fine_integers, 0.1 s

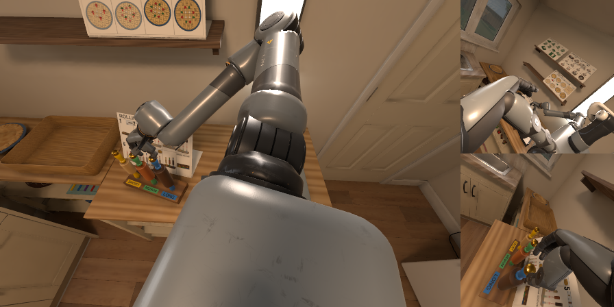R 468 -308 349, 0 1 -100, 99 -10 0, 39, tips 17 19 124, 26 75 124, 6 75 125, -13 41 67. L 169 295 835, -27 -93 -24, -96 28 -1, 96, tips 17 13 122, 29 -106 123, 6 -107 125, -18 -107 121. Base. Head -71 54. Camera 74 -69 835, 19 -56 -81, -95 -32 0
46838,-30825,34934,-23269,-20998,-11,3911,1697,1928,12369,2609,7495,12445,560,7484,12485,-1312,4051,6697,16900,29465,83503,11447,-15322,9034,9600,1687,1270,12194,2906,-10601,12348,560,-10694,12459,-1799,-10701,12100,0,0,0,-12465,9417

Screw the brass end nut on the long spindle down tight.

46270,-30978,33621,-23221,-21087,-119,3338,1694,2323,12314,2614,7342,12445,560,7179,12438,-1312,3951,6698,16871,29441,83511,11446,-15324,9035,9600,1684,1264,12196,2906,-10598,12349,560,-10690,12459,-1799,-10702,12099,4,0,-4,-12447,9405
